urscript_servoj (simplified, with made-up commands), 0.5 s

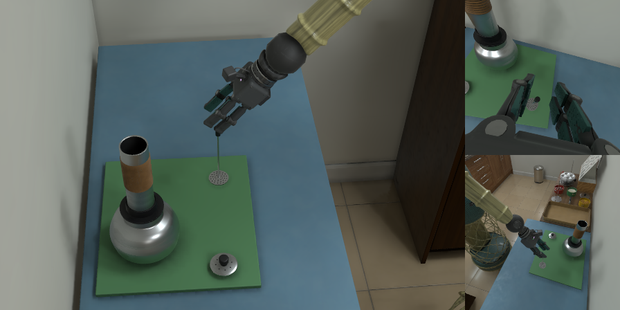R joints 144 1 10 102 114 6 62, 897 -128 221, 64 7 -77, 12 -99 1, 40. Torso joints 640. Camera 740 1063 1317, 7 -70 -71, -99 -10 0
servoj([2.5096, 0.0198, 0.1712, 1.7755, 1.9813, 0.1123, 1.0865])
rq_move(163)
set_torso([0.640])

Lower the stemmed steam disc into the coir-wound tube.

servoj([2.4817, -0.0162, 0.1382, 1.7655, 1.9807, 0.0621, 1.1172])
rq_move(190)
